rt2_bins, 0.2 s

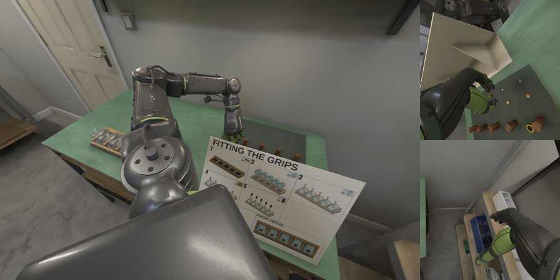R 507 -189 505, 0 0 -100, 100 0 0, 96, tips 15 -12 123, 21 106 124, 4 106 125, -13 107 122, -28 104 102. L 344 464 126, 33 -8 -94, 58 80 13, 24, tips 15 -28 124, 23 -66 126, 6 -67 125, -10 -40 66, -22 -39 60. Base. Head 66 46. Camera 54 76 615, 28 63 -72, 91 -41 0

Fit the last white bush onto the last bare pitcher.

0 128 128 128 128 128 128 0 128 128 128 128 128 128 128 128 128 128 128 128 128 128 128 163 103 126 137 149 109 192 128 128 128 128 128 128 128 128 128 128 128 128 128 128 128 128 128 128 128 128
